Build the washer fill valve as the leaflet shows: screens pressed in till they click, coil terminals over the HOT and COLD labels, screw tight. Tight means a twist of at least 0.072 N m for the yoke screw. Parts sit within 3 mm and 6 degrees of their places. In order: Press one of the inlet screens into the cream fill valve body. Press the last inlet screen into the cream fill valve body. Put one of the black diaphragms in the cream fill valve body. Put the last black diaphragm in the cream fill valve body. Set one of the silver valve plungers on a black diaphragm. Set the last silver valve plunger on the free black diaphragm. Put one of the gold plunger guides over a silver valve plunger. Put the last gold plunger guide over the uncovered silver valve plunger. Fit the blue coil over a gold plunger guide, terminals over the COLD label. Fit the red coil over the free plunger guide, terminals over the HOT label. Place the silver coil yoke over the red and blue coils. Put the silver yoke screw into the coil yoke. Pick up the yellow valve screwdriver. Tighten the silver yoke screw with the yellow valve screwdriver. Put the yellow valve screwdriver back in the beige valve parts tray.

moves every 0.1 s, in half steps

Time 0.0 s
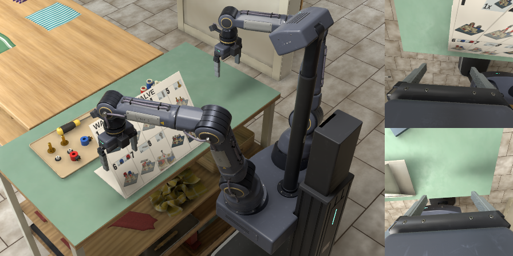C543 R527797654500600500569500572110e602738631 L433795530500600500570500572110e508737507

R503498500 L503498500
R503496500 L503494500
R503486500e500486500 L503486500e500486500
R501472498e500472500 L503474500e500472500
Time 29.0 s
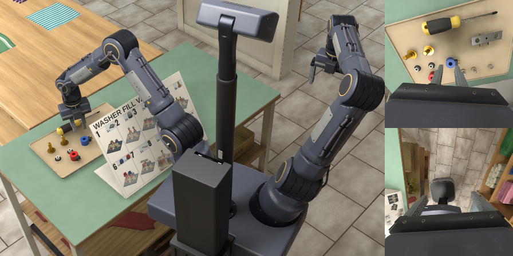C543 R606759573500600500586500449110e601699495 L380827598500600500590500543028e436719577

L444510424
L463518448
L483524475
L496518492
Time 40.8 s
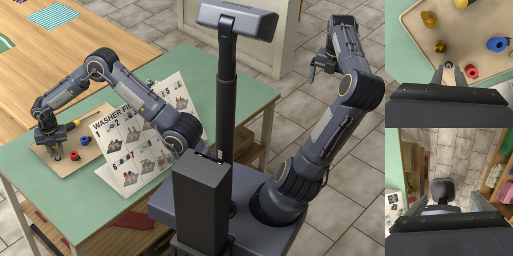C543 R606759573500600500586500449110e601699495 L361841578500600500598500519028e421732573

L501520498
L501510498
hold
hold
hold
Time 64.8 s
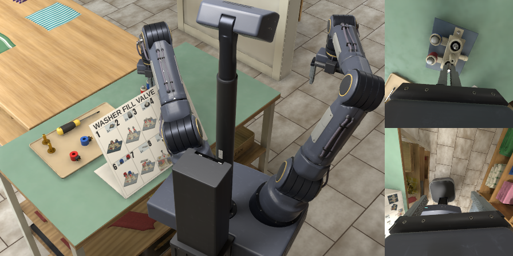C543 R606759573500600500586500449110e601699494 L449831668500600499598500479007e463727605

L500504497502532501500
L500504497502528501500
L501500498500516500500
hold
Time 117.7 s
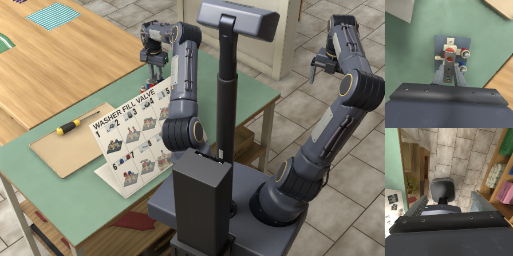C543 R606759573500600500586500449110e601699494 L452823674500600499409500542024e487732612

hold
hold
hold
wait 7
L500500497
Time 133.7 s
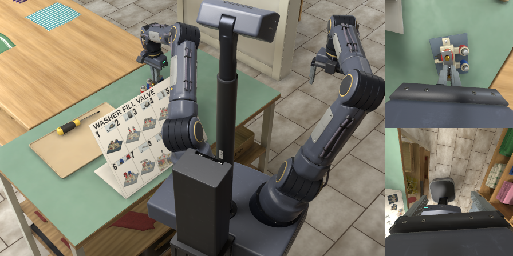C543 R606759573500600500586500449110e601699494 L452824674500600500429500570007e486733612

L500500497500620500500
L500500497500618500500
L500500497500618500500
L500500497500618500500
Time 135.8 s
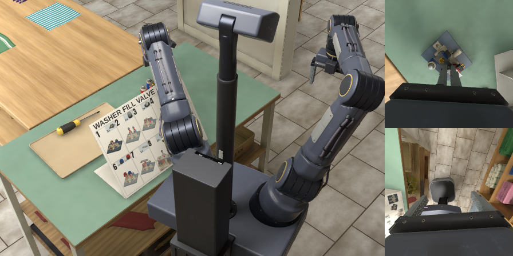C543 R606759573500600500586500449110e601699494 L452825674500600501534501406008e462729605

hold
hold
hold
hold
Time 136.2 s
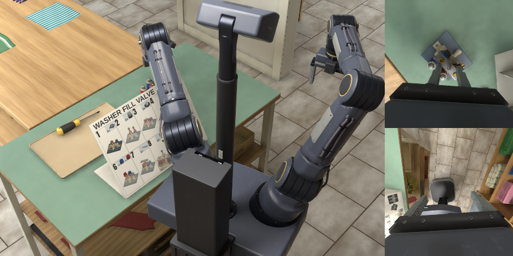C543 R606759573500600500586500449110e601699494 L452825674500600500534500406043e462729606

hold
L501494498
L500474497500498500500
L493456492500490500500
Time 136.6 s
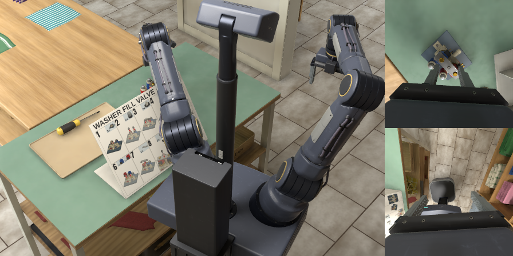C543 R606759573500600500586500449110e601699494 L452823674500600500535500406047e462728605

L471462479500462500500
L447482464500432500500
L434498459500418500500
L430506456500412500500
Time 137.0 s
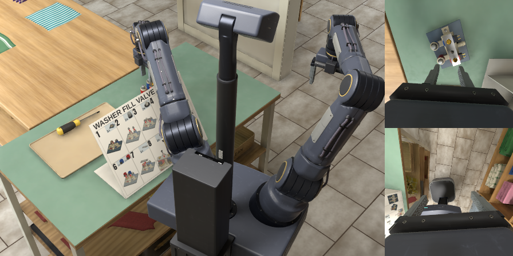C543 R606759573500600500586500449110e601699494 L442818668500600500571500429047e460724601

L433508456500414500500
L435508457500414500500
L433508456500414500500
L430508456500412500500
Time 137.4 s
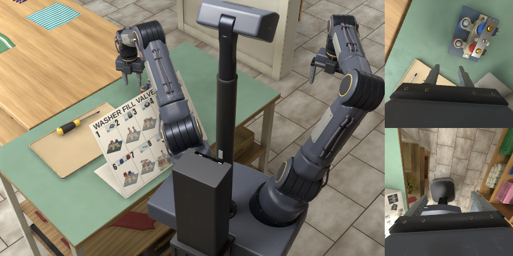C543 R606759573500600500586500449110e601699494 L427821659500600500599500488047e458722599

L433508456500414500500
L433510456500414500500
L433510456500414500500
L434510459500416500500
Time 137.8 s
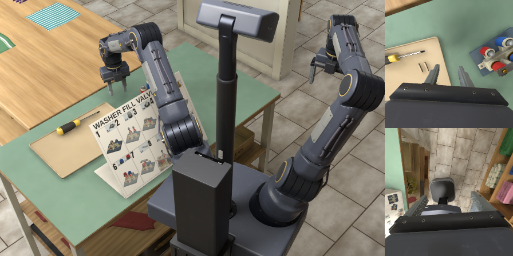C543 R606759573500600500586500449110e601699494 L412823650500600500587500550047e455724598

L432508458500414500500
L431508455500412500500
L433508456500412500500
L433510456500414500500
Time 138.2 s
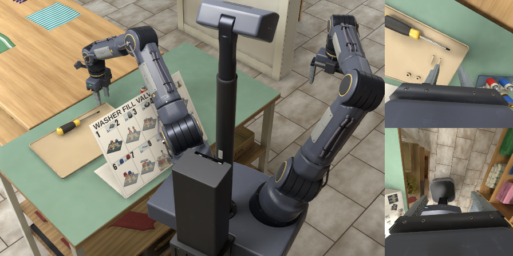C543 R606759573500600500586500449110e601699494 L397826641500600500538500593047e450728599

L433510456500416500500
L431510455500414500500
L432508458500414500500
L435510457500414500500
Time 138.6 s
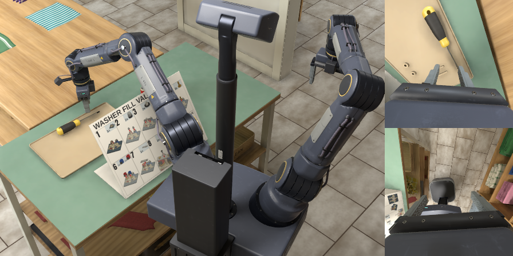C543 R606759573500600500586500449110e601699494 L382828632501600500474501597047e444734601

L440514461502422501500
L449520465500434503500
L469524478500458500500
L487526491500482500500
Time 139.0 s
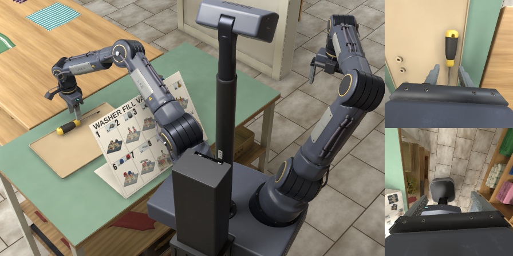C543 R606759573500600500586500449110e601699494 L372833626501600500432501574047e438741601

L498516496
hold
hold
hold
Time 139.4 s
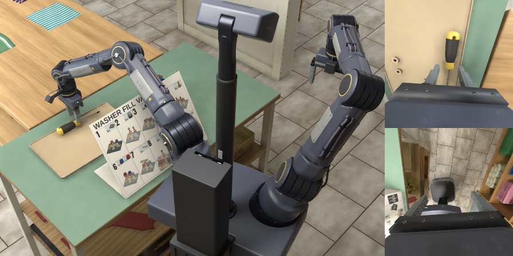C543 R606759573500600500586500449110e601699494 L371835626500600500431500572047e438742601

L500510500
L499526502500502500500
L500534500
L501534498
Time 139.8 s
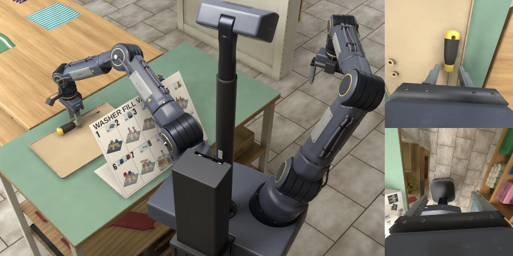C543 R606759573500600500586500449110e601699494 L371840626500600500432501573047e436746602

L501526498
L501518498
L500508497
hold
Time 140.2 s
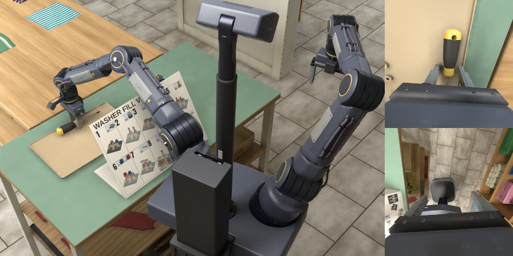C543 R606759573500600500586500449110e601699494 L371844626500600500432500573046e436748603

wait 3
L500502497500500500500
hold
hold
L500500497
L501498496
L500496497
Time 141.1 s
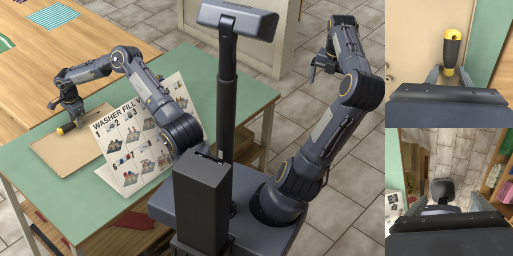C543 R606759573500600500586500449110e601699495 L371844626500600500432500573047e436748603

hold
hold
L502498497
R501500496500500500460 L502498497500500500460
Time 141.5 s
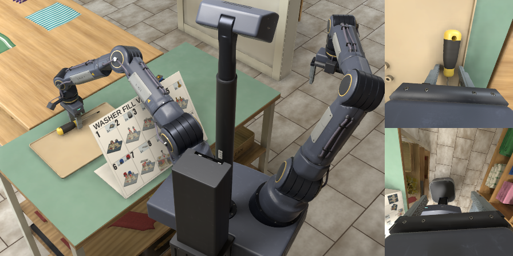C543 R606759573500600500586500449110e601699494 L371844626500600500432500573047e436748603

R501500496500500500460 L501498498500500500460
R501498498500500500460 L501496498500500500460
R501498498 L501498498500500500460
L501498498500500500472
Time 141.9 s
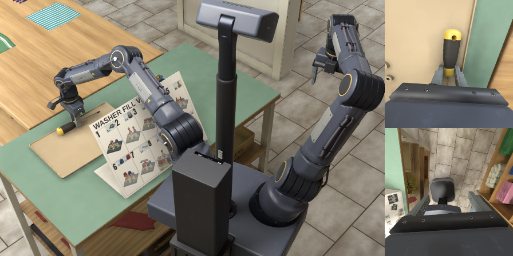C543 R606759573500600500586500449090e601699495 L371844626500600500432500573027e436748603

R501500496500500500460
R501500496500500500469
hold
hold
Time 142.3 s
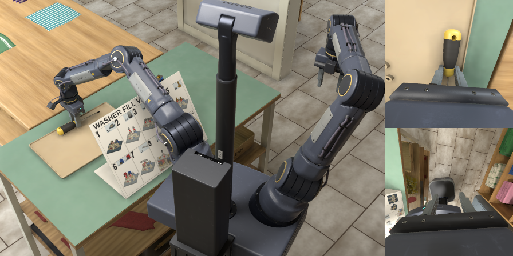C543 R606759573500600500586500449052e601699495 L371844626500600499432501573027e436748603

hold
L500494497
L500474497
L502448497502502501500e514472498
L518424493501510498500
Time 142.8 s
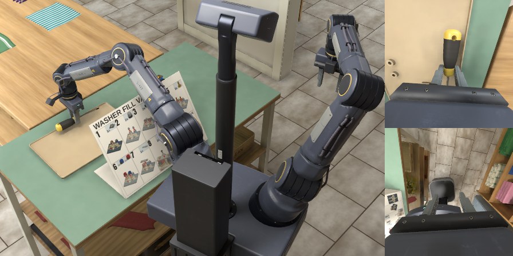C543 R606759573500600500586500449052e601699495 L372837626500600500433500574027e437745603

L534412490498518496500
L552408486496530495500
L565414483498538493500
L570412482499542492500
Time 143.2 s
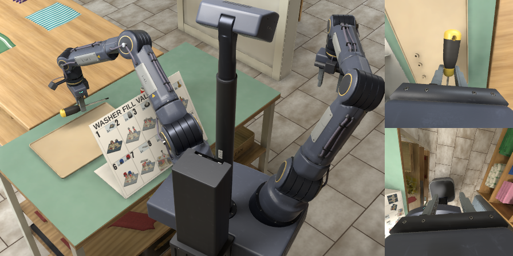C543 R606759573500600499586500449052e601699495 L383818624504600498452503588027e445729598

L571412480499542492500
L570414482498542493500
L570414482499542492500
L573414482499542492500
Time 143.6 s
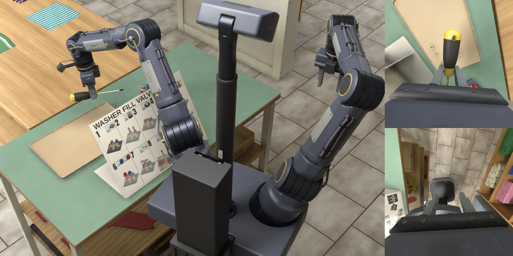C543 R606759573500600499586500449052e601699495 L398800620508600496482505598027e455713586

L570414482499542492500
L573412482500544490500
L573414482500544490500
L576416481501544488500
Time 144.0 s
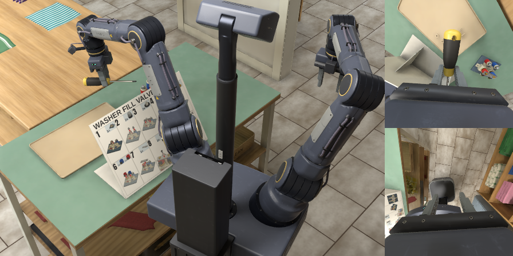C543 R606759573500600499586500449052e601699495 L414782617512599493514505599027e459702570

L579420481501546488500
L587426479502550487500
L593434479503554485500
L597442476505556486500
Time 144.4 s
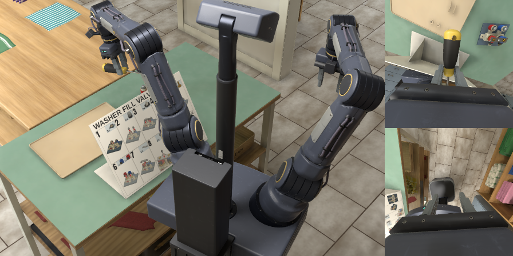C543 R606759573500600499586500449052e601699495 L432767613518598490550500586027e459698553

L599452476506558485500
L599464476507558483500
L601474474507560483500
L599486476507558483500
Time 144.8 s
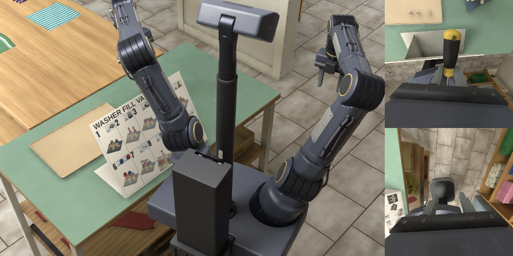C543 R606759573500600499586500449052e601699495 L453760608524596486582488557027e455698540

L598494478509556482500
L601502477510556480500
L602506476513556479500
L599510476513556479500
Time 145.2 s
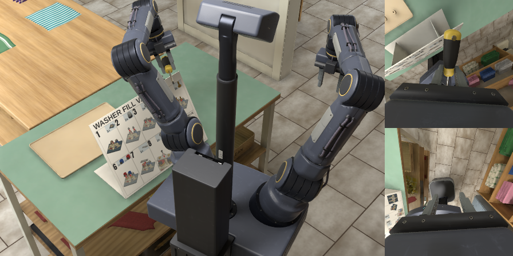C543 R606759573500600499586500449052e601699495 L475762603530594482595473517027e451700536

R500498497503500502500 L599510476513556479500
R492496497511500515500 L599510476515554479500
R485496494519500531500 L599510476515554479500
R480494490527500547500 L598510475517554477500
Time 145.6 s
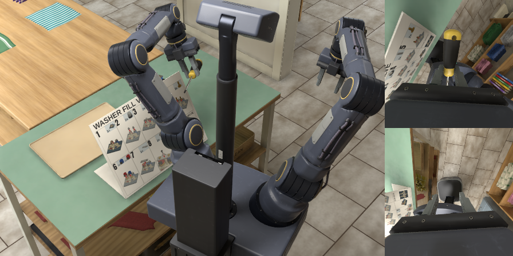C543 R603758572484598509585519450052e601699491 L496764598536591478588459475027e449701538

R474490491535500560500 L599512476517554477500
R473486490537502562500 L598512478518552479500
R477484491535502558500 L597512479519552477500
R483486493525500543500 L598512478521552475500
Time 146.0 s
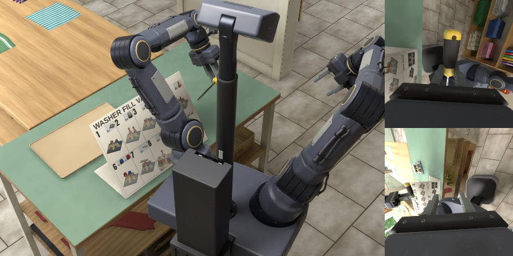C543 R599756571446577533566564460052e600699481 L518767594541588475562453438027e450700544

R491492496516500526500 L598510478521550475500
R494496498508500513500 L597510479522548474500
R497498498 L598512478522550474500
L598512478522550474500
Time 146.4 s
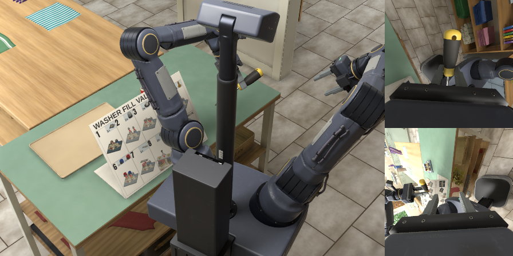C543 R598755570439570537561571464052e599699480 L539770589546584471525456414027e456699552

L598510478524548473500
L597510479526546472500
L597510479526546472500
L600512479526548472500
